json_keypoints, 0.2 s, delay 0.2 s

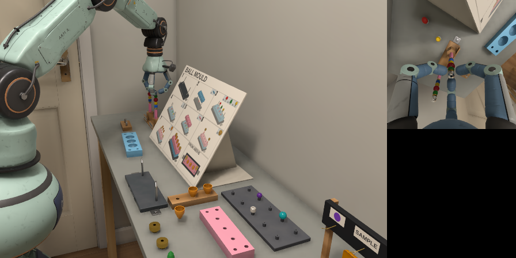R 443 425 141, -1 0 -100, -100 1 1, 20, tips 0 -18 132, 15 9 132, -16 9 132. Base. Camera 82 -896 514, 34 87 -35, 93 -36 1
{"arm": {"points": [443.3, 425.0, 260.8, 462.5, 425.1, 140.7, 422.9, 425.5, 140.9], "thumb": [0.0, -17.8, 132.0], "index": [15.2, 8.7, 132.4], "middle": [-15.6, 9.0, 132.1]}, "base": [0.0, 0.0, 0.000]}

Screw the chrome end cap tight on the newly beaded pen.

{"arm": {"points": [443.1, 424.5, 260.9, 453.7, 433.2, 141.0, 431.7, 417.3, 140.9], "thumb": [0.0, -10.3, 132.1], "index": [9.0, 5.5, 132.5], "middle": [-9.4, 5.8, 132.2]}, "base": [0.0, -0.1, 0.000]}
